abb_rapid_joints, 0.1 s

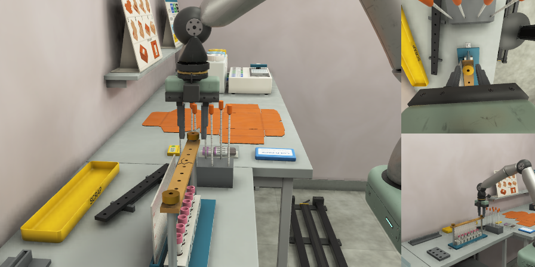R joints 9 24 19 98 -9 59 -80, 549 48 178, 0 0 -100, -100 -4 0, 36. Torso joints 533. Camera 451 895 442, 9 -95 -30, -100 -9 0
MoveAbsJ [9.2,24.2,18.7,98.5,-8.8,58.6,-79.8], vmax, fine, tool0;
g_MoveTo 35.6;
Set_torso [533.4];

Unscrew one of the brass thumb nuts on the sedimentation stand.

MoveAbsJ [5.0,23.7,13.3,98.5,-6.2,58.4,-55.9], vmax, fine, tool0;
